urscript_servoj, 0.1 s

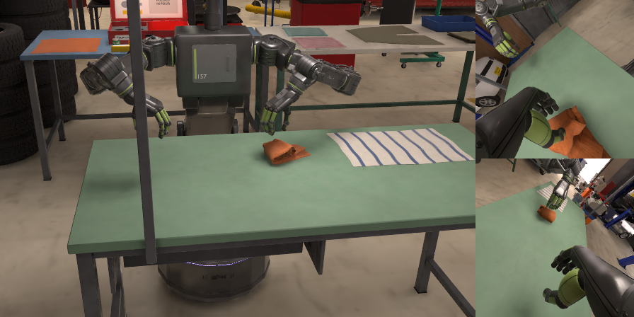R joints 83 37 -56 61 104 -97 -61, 559 -224 956, 1 0 -100, 3 100 0, 44, tips 15 17 124, 21 76 125, 4 76 125, -13 77 122, -27 79 109. L joints 65 54 -51 110 98 -82 -29, 426 176 898, 1 5 -100, -17 98 5, 36, tips 15 -21 124, 21 -72 125, 4 -73 125, -13 -73 122, -28 -75 109. Torso joints 306. Base. Camera 1961 -155 1529, -90 12 -43, 13 99 1
servoj([1.4563, 0.6464, -0.9799, 1.0662, 1.8169, -1.6863, -1.0610]) # right
rq_move(137) # right
set_thumb([0.015, 0.017, 0.124]) # right
set_index([0.021, 0.076, 0.125]) # right
set_middle([0.004, 0.076, 0.125]) # right
set_ring([-0.013, 0.077, 0.122]) # right
set_little([-0.027, 0.079, 0.109]) # right
servoj([1.1402, 0.9361, -0.8886, 1.9131, 1.7143, -1.4276, -0.5049]) # left
rq_move(158) # left
set_thumb([0.015, -0.021, 0.124]) # left
set_index([0.021, -0.072, 0.125]) # left
set_middle([0.004, -0.073, 0.125]) # left
set_ring([-0.013, -0.073, 0.122]) # left
set_little([-0.028, -0.075, 0.109]) # left
set_torso([0.306])
set_base([0.000, 0.000, 0.0000])

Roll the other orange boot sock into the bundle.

servoj([1.4556, 0.6483, -0.9790, 1.0707, 1.8179, -1.6856, -1.0584]) # right
set_thumb([0.015, 0.016, 0.124]) # right
set_middle([0.004, 0.077, 0.125]) # right
set_little([-0.027, 0.079, 0.110]) # right
servoj([1.2300, 0.7957, -0.9793, 1.8773, 1.6367, -1.5611, -0.4607]) # left
set_middle([0.005, -0.073, 0.125]) # left
set_little([-0.028, -0.074, 0.109]) # left
set_base([0.000, 0.000, -0.0001])
